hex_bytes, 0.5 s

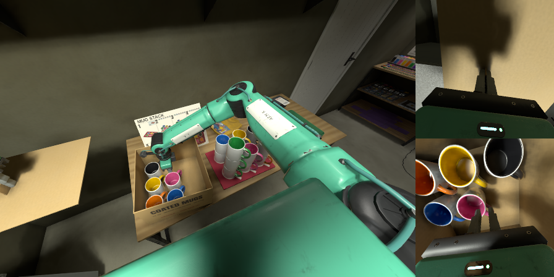R -200 656 373, -1 100 0, -27 0 96, 17. L -661 445 195, 0 100 -1, 92 0 40, 2. Base. Head -22 48. Camera 803, 0 75 67, 100 0 0

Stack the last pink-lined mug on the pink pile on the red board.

8007FB9B0800800800D84800800800800800800FFF800800800800800
